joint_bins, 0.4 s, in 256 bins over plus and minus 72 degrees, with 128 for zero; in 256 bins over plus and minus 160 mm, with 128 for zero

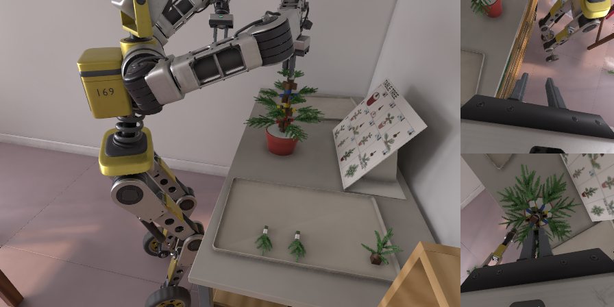R joints 112 21 -94 78 106 -88 -161, 510 -52 1100, 13 12 -98, 64 -77 -1, 8. L joints 126 8 116 67 -134 -111 5, 396 431 1110, -20 -46 -87, -92 40 1, 36. Torso joints 401. Base. Camera 58 -858 1376, 24 79 -56, 96 -29 1

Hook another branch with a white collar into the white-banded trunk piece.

127 131 128 132 125 132 129 0 128 128 128 128 128 128 128 84 128 128 128 128
